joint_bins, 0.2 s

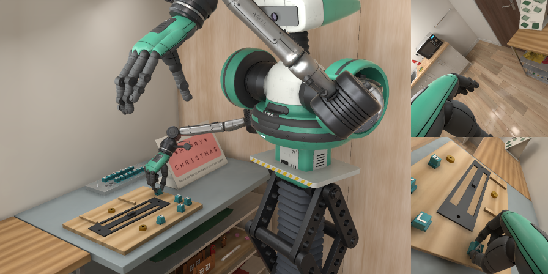R joints -45 26 47 102 77 -59 -55, 204 -532 41, 0 1 -100, 98 19 0, 4, tips 15 33 124, 16 60 125, 6 44 69, -10 40 61, -21 40 55. L joints 98 38 -50 75 62 -103 26, 562 248 575, 0 0 -100, -100 0 0, 96, tips 15 12 123, 21 -106 124, 4 -106 125, -13 -107 122, -28 -104 102. Torso joints 423. Base. Camera 875 902 728, -51 -81 -29, -84 54 -3

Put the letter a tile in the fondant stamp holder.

128 128 128 128 128 128 128 0 128 128 128 128 128 128 128 128 126 128 128 127 128 129 127 128 128 128 128 128 128 128 255 128 128 128 128 128 128 128 128 128 128 128 128 128 128 128 128 128 128 128
